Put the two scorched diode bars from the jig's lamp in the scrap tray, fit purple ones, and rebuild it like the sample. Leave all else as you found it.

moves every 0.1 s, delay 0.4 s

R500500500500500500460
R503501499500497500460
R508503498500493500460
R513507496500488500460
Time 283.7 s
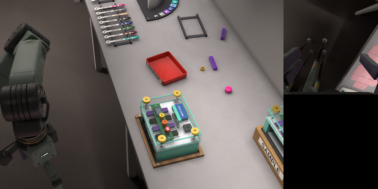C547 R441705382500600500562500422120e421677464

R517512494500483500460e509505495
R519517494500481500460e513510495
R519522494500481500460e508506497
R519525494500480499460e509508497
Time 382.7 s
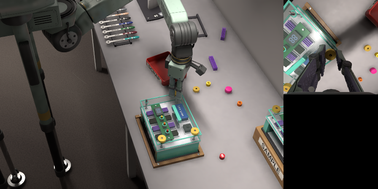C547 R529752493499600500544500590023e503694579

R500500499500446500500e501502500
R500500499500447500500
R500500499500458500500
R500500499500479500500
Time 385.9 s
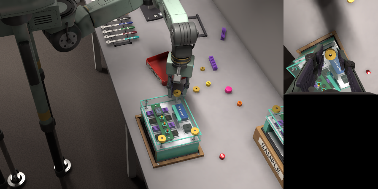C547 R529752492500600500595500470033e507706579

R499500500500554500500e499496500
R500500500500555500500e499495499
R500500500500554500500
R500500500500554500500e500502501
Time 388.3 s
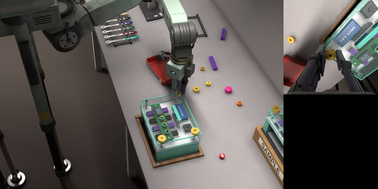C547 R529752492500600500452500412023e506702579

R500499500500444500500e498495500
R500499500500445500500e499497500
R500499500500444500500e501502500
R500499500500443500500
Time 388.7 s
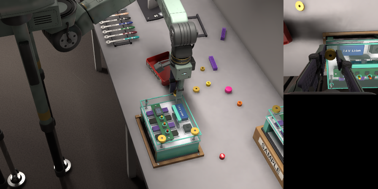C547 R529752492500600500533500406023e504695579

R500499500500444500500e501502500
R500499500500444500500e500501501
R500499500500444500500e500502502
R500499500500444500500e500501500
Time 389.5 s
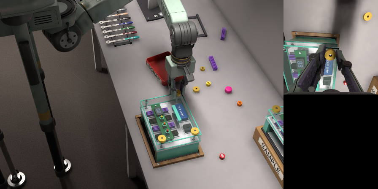C547 R529752493500600500591500542023e503694579

R500499500500444500500e500500500
R500499500500445500500e500501501
R500499500500443499500e500500500
R500499500500444500500e500499499
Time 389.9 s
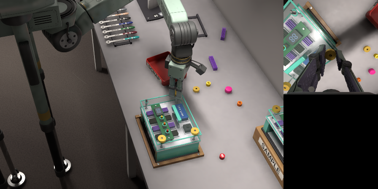C547 R529752493500600500531500595023e503694579

R500499500500443500500e500500499
R500499500500444500500e499496499
R500499499500448500500
R500499500500467500500
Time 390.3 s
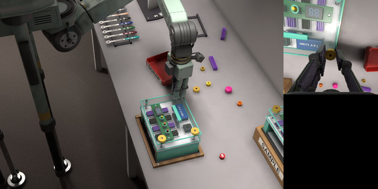C547 R529752493500600500451500587023e503695579

R500498500500487500500
hold
hold
hold
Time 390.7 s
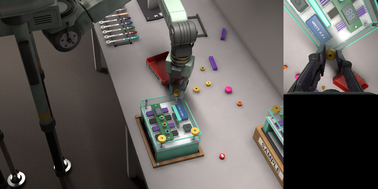C547 R529751492500600500403500525023e503692579

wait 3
R500492500500505500500
R501484501500510500500
R505481503500515500500
R511484507500518500500
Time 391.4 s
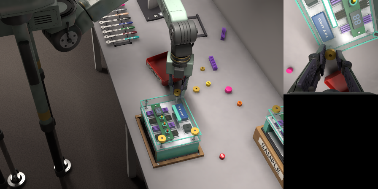C547 R529751492500600500401500514023e502691579

R523496514500519500500
R533511520500520500500
R537525522500520500500e506526507
R536534521501519499500e506528507
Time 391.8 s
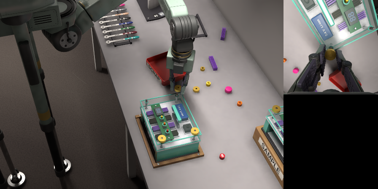C547 R530745493500600500404500527023e502690579

R535539521501519499500
R532540519500519499500
R528541517500520499500
R521540513500520499500
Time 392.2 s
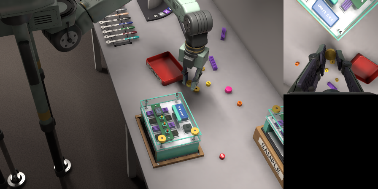C547 R542749500499600499415500553023e503697581

R511533507500520499500
R504526502500519499500
R501517500500516499500
R500511499500512500513
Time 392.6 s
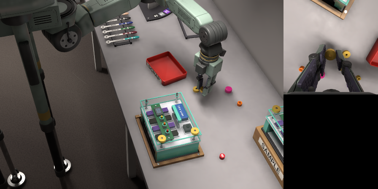C547 R556766509499600500434500575023e505708583

R500505500500507500500
R500501500
hold
hold
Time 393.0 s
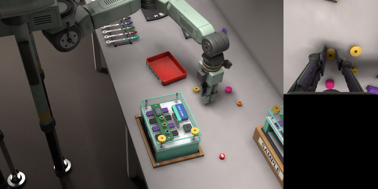C547 R559778511500600500457500590023e506715584

hold
R500492500500505500500
R500483499500510500500
R498468496500515500497
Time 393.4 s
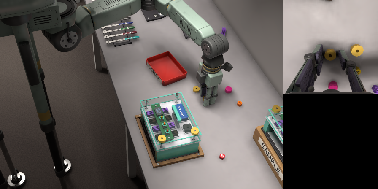C547 R559779511500600500463500593036e506716584

R497457490500518500500
R494452480500520500500
R491455471500520500500
R489460465500519500500
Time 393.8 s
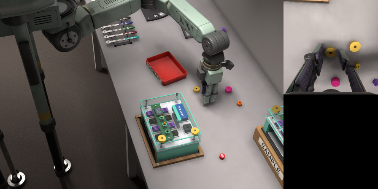C547 R559774510500600500472500596036e506714584

R488464460500519501500
R486473456500519501500
R485481450500519500500e511494462
R484491448500519500500e511499460
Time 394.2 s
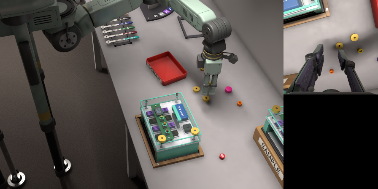C547 R556754501501600500501500600033e507705578

R483497446500520500500e510501457
R483500446500520500500
R484501449500519500500
R486503456499519500500
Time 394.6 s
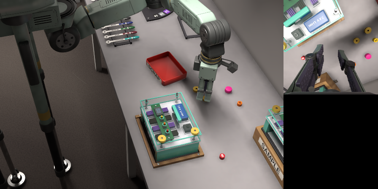C547 R550744481500600500529500596033e512700564

R490506468499519499500
R495515481499520499500
R498522493500519500500
R499521499500516500500
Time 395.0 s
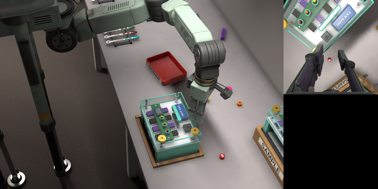C547 R543743459499600501555500583033e515700544

R500513500499512500500
R500506500500507500500
R500502500500502500500
hold
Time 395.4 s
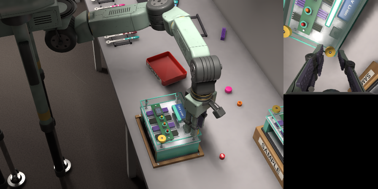C547 R541750452500600500577500564033e516704537

hold
hold
hold
hold
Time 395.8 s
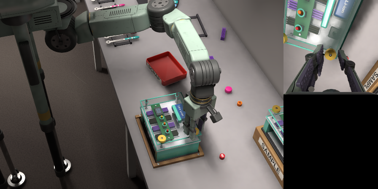C547 R541753452500600500582500557033e517706537

R500500500500521500500
R500500500500542500500
R500500500500551500500
R500500500500552500500
R500500499500551500500
R500500499500551500500
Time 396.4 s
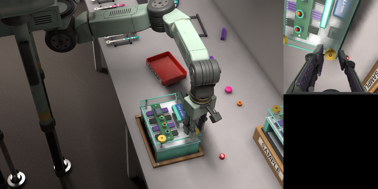C547 R541753452500600500588500548033e517706538

R500500500500550500500
R500500500500552500500
R500500500500551500500e499495501
R499500499500551500500
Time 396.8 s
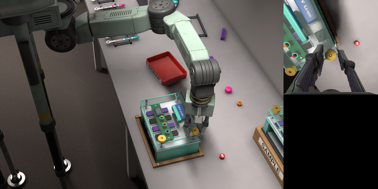C547 R541753452500600500597500474033e517708537

R499499500500551500500
R500500500500552500500
R500500500500551500500
R500500500500551500500
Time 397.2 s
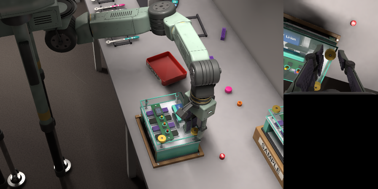C547 R541753451500600500552500415033e517708537

R499500500500551500500
R500500500500548500500
R500500500500530500500
hold
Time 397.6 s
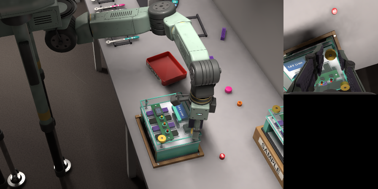C547 R541753451500600500479500402033e517709537

hold
R500500500500500500484
hold
hold
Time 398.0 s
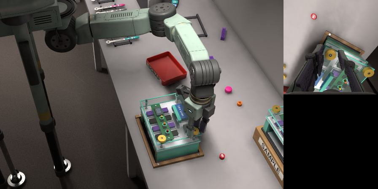C547 R540753451500600500426500433033e517710537

hold
hold
hold
hold
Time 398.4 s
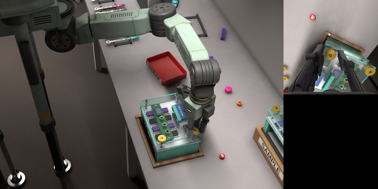C547 R540753451500600500424500435030e517710537

R500500500500500500490
R500500500500496500500
R500500499500477500500e498490502
R500500499500457500500e497483501
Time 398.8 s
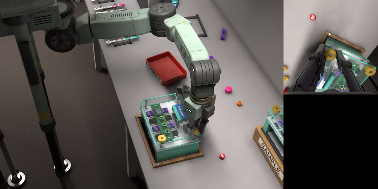C547 R541753452500600500424500435024e517710537

R500500499500448500500
R500500499500447500500
R500500499500445500500
R500500499500445500500
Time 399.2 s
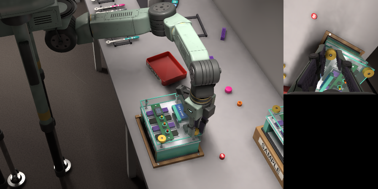C547 R541753452500600500434500425023e517709537

R501500500500446500500
R501500500500447500500
R501500500500445500500
R501500500500445500500
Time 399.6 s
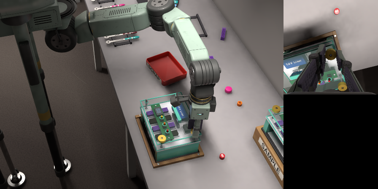C547 R541753452500600500506500400023e516704538

R501500500500446500500e499496499
R501500500500445500500
R501500500500445500500
R501500500500445500500
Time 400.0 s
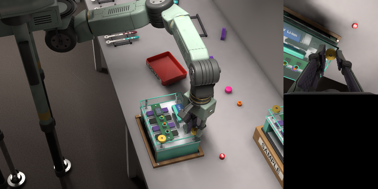C547 R541753452500600500576500435023e515701538

R501500500500446500500
R501500500500447500500
R500500500500446500500
R500500501500445500500e498493500
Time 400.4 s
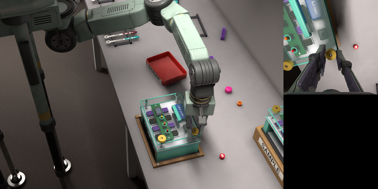C547 R541753452500600500600500509023e515698538

R500500501500445500500
R500500501500445500500e501502501
R500500500500446500500e502507501
R500500500500447500500
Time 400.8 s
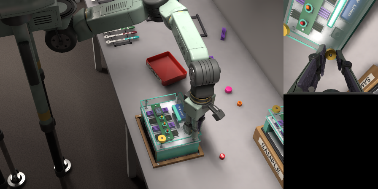C547 R541753452500600500564500577023e513694538

R500500500500446500500e500500501
R500500500500446500500e501503502
R500500500500447500500
R499500500500449500500
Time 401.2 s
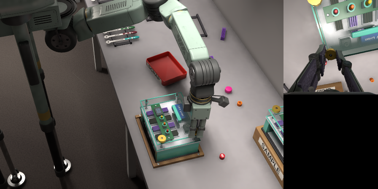C547 R541752452500600500488500599023e513694538

R500500500500468500500
R500500500500488500500
hold
hold
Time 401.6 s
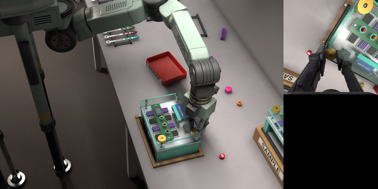C547 R541752452500600500420500561023e513694538

R499500500500500500510
hold
hold
hold
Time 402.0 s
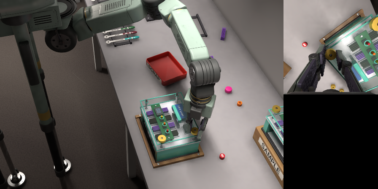C547 R541752452500600500407500536023e512692537

R501500500500504500500
R501500500500522500500
R500500500500542500500
R500501500500551500500
